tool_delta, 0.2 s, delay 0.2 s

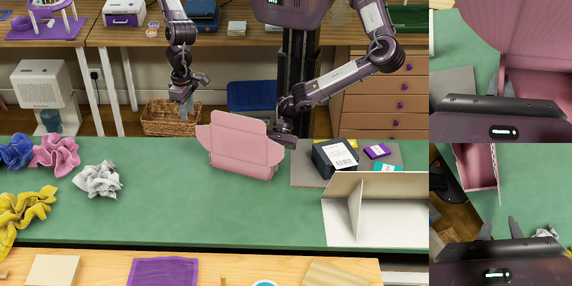R -136 987 1313, 5 100 -2, -42 0 -91, 35. L 140 1173 1236, -27 74 -62, -92 0 40, 9. Base. Camera 1203, -3 65 76, 100 5 0

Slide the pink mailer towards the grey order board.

R498500500500500500500 L500502499500500500491 B497515491
